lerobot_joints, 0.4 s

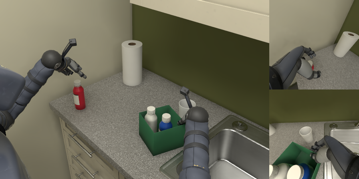R joints 68 14 -59 59 -119 53 -119, 731 11 101, -4 67 -74, 98 -13 -17, 0, tips 16 38 124, 25 53 126, 7 53 126, -10 42 57, -22 42 52. L joints 28 48 3 115 19 -100 92, 561 466 210, 62 -14 -77, -22 -97 0, 57, tips 15 -11 125, 24 -83 125, 7 -83 125, -10 -40 66, -21 -39 60. Torso joints 735. Camera 21 -498 799, 56 63 -53, 74 -67 -1
{"right_j1.pos": 68.5, "right_j2.pos": 13.7, "right_j3.pos": -59.2, "right_j4.pos": 58.6, "right_j5.pos": -118.9, "right_j6.pos": 52.9, "right_j7.pos": -118.9, "right_grip.pos": 0, "right_thumb_x.pos": 15.7, "right_thumb_y.pos": 38.2, "right_thumb_z.pos": 124.1, "right_index_x.pos": 24.9, "right_index_y.pos": 53.3, "right_index_z.pos": 126.0, "right_middle_x.pos": 6.7, "right_middle_y.pos": 53.1, "right_middle_z.pos": 125.6, "right_ring_x.pos": -10.4, "right_ring_y.pos": 41.9, "right_ring_z.pos": 56.9, "right_little_x.pos": -21.8, "right_little_y.pos": 41.7, "right_little_z.pos": 51.9, "left_j1.pos": 28.3, "left_j2.pos": 47.6, "left_j3.pos": 2.7, "left_j4.pos": 115.1, "left_j5.pos": 18.6, "left_j6.pos": -99.6, "left_j7.pos": 92.5, "left_grip.pos": 60, "left_thumb_x.pos": 15.2, "left_thumb_y.pos": -10.5, "left_thumb_z.pos": 124.5, "left_index_x.pos": 23.6, "left_index_y.pos": -82.9, "left_index_z.pos": 125.2, "left_middle_x.pos": 6.5, "left_middle_y.pos": -83.2, "left_middle_z.pos": 125.5, "left_ring_x.pos": -9.8, "left_ring_y.pos": -40.2, "left_ring_z.pos": 65.6, "left_little_x.pos": -21.5, "left_little_y.pos": -39.4, "left_little_z.pos": 59.5, "t1.pos": 734.5}

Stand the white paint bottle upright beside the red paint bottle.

{"right_j1.pos": 68.5, "right_j2.pos": 13.7, "right_j3.pos": -59.2, "right_j4.pos": 58.7, "right_j5.pos": -118.8, "right_j6.pos": 53.0, "right_j7.pos": -118.9, "right_grip.pos": 0, "right_thumb_x.pos": 16.0, "right_thumb_y.pos": 45.1, "right_thumb_z.pos": 121.8, "right_index_x.pos": 22.9, "right_index_y.pos": 47.3, "right_index_z.pos": 123.6, "right_middle_x.pos": 6.5, "right_middle_y.pos": 51.0, "right_middle_z.pos": 124.8, "right_ring_x.pos": -10.6, "right_ring_y.pos": 42.1, "right_ring_z.pos": 56.7, "right_little_x.pos": -21.4, "right_little_y.pos": 41.6, "right_little_z.pos": 51.8, "left_j1.pos": 36.2, "left_j2.pos": 40.2, "left_j3.pos": -9.3, "left_j4.pos": 118.1, "left_j5.pos": 15.1, "left_j6.pos": -103.7, "left_j7.pos": 93.8, "left_grip.pos": 60, "left_thumb_x.pos": 14.4, "left_thumb_y.pos": -10.2, "left_thumb_z.pos": 124.5, "left_index_x.pos": 23.6, "left_index_y.pos": -83.0, "left_index_z.pos": 125.2, "left_middle_x.pos": 6.6, "left_middle_y.pos": -83.3, "left_middle_z.pos": 125.5, "left_ring_x.pos": -9.8, "left_ring_y.pos": -40.0, "left_ring_z.pos": 65.3, "left_little_x.pos": -21.3, "left_little_y.pos": -39.4, "left_little_z.pos": 59.6, "t1.pos": 733.4}
